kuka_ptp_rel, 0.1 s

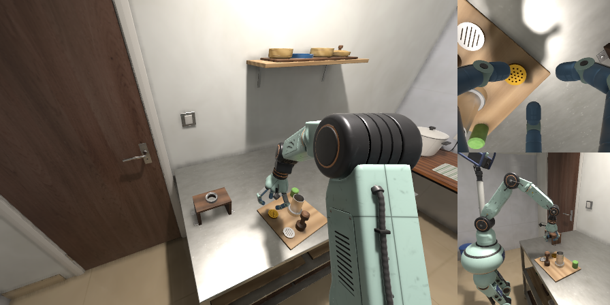R joints 16 29 98 11 54 -52, 478 -101 148, -6 15 -99, 87 49 3, 53, tips 0 -35 139, 29 17 138, -29 17 138. Torso joints 311. Base. Camera 56 189 733, 81 -20 -55, -24 -97 0

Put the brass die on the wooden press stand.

PTP_REL {A1 0.23, A2 0.65, A3 -0.39, A4 -2.07, A5 -1.82, A6 -0.03}
GRIP(57.5)
